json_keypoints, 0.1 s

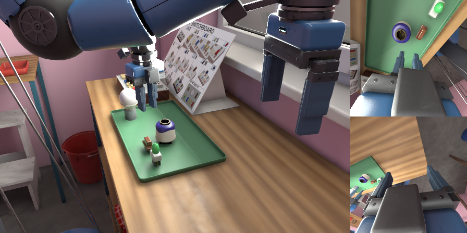R 569 -295 279, 0 0 -100, 0 -100 0, 94. L 392 101 118, 0 1 -100, -89 -45 -1, 25. Base. Camera 356 -625 457, 14 87 -46, 99 -17 -2
{"right": {"points": [569.5, -294.8, 399.2, 569.4, -237.9, 279.2, 569.4, -351.9, 279.2]}, "left": {"points": [391.7, 100.1, 237.8, 371.9, 91.0, 117.7, 412.0, 111.2, 117.9]}, "base": [0.0, 0.0, 0.000]}

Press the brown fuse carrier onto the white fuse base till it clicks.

{"right": {"points": [569.8, -294.8, 399.0, 569.8, -237.8, 279.0, 569.8, -351.8, 279.0]}, "left": {"points": [385.4, 54.7, 215.5, 363.2, 49.2, 95.6, 406.4, 61.4, 95.4]}, "base": [0.1, 0.1, 0.000]}
